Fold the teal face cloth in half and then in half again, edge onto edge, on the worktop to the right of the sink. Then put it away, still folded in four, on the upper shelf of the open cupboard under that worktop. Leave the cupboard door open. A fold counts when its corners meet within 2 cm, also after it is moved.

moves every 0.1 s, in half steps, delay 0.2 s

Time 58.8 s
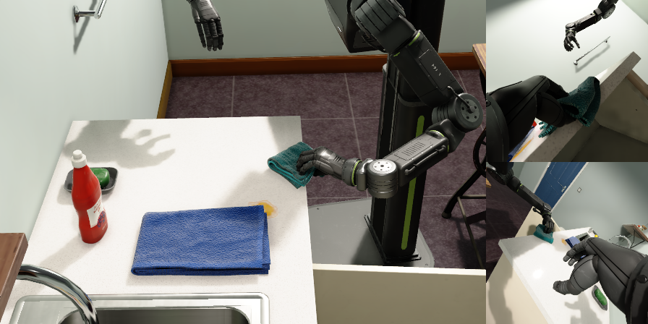C538 R468718660507598481534479408040t513513605i518566605m503566605r489566602l477567592e478693758 L524766588438569537559573464014t513473604i518447606m503447605r489449603l476456592e617747611

Lt500494500i500507500m500506500r500507499
Lt500493499i500508499m500507499r500507499l500501500
Lt500495499i500510498m500507499r500507499
Lt500493498i499508498m500504498r501504499l500499500
Lt501485495i499511496m501506497r501505498
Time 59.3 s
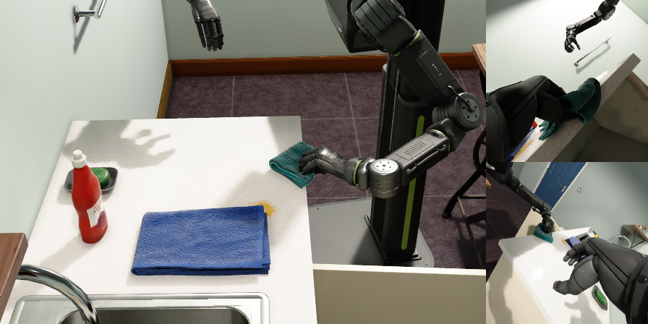C538 R468718660507598481534479408040t513513605i518566605m503566605r489566602l477567592e478693758 L525765588437568538558574465009t513473606i519451607m503451607r489455604l477460592e617747612

Lt502478492i498514495m501507496r501506497
Lt502477491i499515494m501508496
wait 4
L505496502501498497500
L509490504500494496500
L519482506499488494500
L530474509495482491500
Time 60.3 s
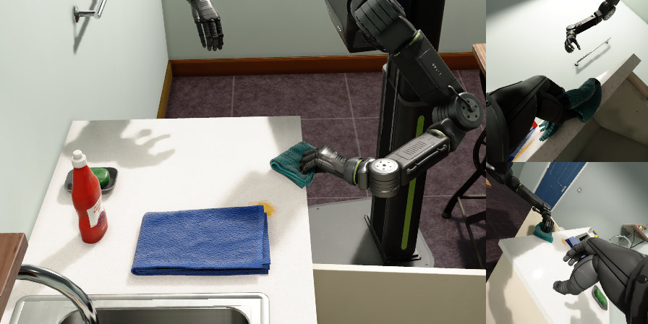C538 R468718660507598481534479408040t513513605i518566605m503566605r489566602l477567592e478693758 L525765588437568537558573465006t513470605i520452607m504451606r489456603l477459592e617747612

L543474513494476489500
L555480518495472487500
L563496520495470487500
L564514522494470485500e544480590
L560540522495474487500e532488588
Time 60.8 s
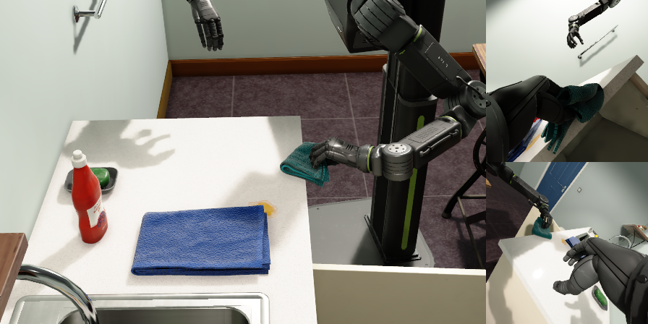C538 R468718660507598481534479408040t513513605i518566605m503566605r489566602l477567592e478693758 L532762590437573527567568472006t513470605i520452607m504451606r489459602l477459592e625744619

L554562521495478487500
L542586518496486488500
L529602516497492490500
L519614515498496492500
L512622514499498494500
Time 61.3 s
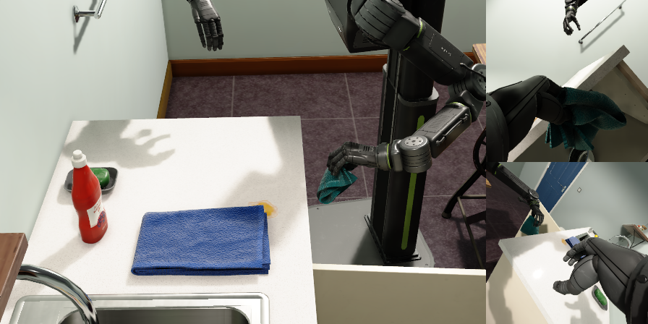C538 R468718660507598481534479408040t513513605i518566605m503566605r489566602l477567592e478693758 L542772593440579515577561481006t513470605i520453607m504451606r489459602l477459592e631741635

L508618511
L506606511499500494500
L505582509
L504558507
L505534504
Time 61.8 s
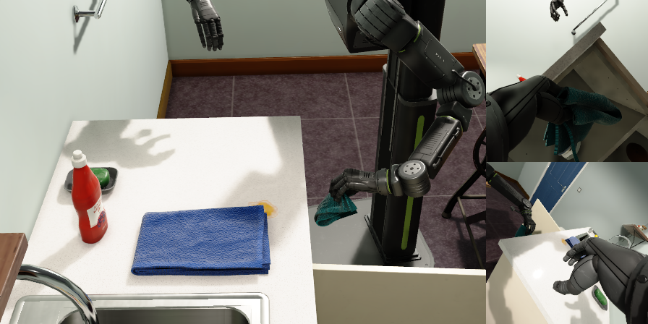C538 R468718660507598481534479408040t513513605i518566605m503566605r489566602l477567592e478693758 L544794595443581514579559482006t513470605i520453606m504451606r489459602l477459592e625748640

Le500500496
hold
hold
hold
hold
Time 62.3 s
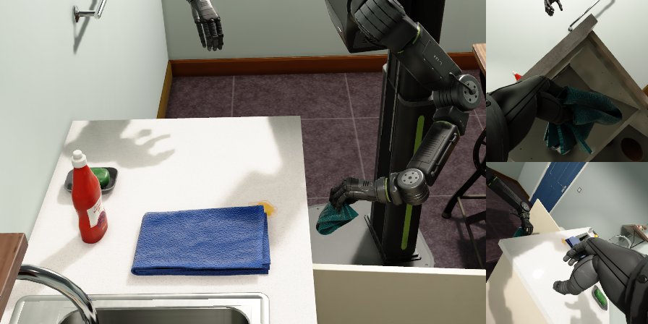C538 R468718660507598481534479408040t513513605i518566605m503566605r489566602l477567592e478693758 L545800595444582514580558481006t513470605i520453606m504451606r489459602l477459592e624750639

hold
hold
L500498500
hold
hold
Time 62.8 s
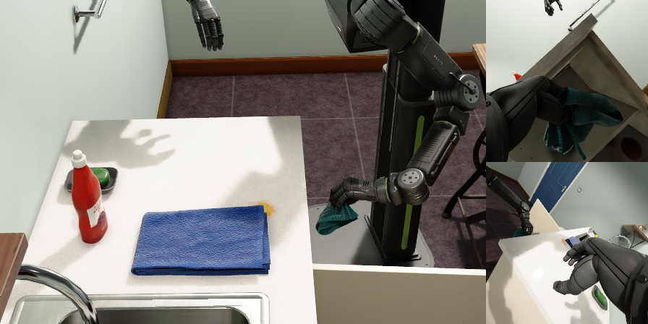C538 R468718660507598481534479408040t513513605i518566605m503566605r489566602l477567592e478693758 L545800595444582514580557481006t513470605i520453606m504451606r489459602l477459592e624750639

hold
hold
hold
R501508502e500512500 L503508501e500510500
R501524502e500526500 L503522501e500524500
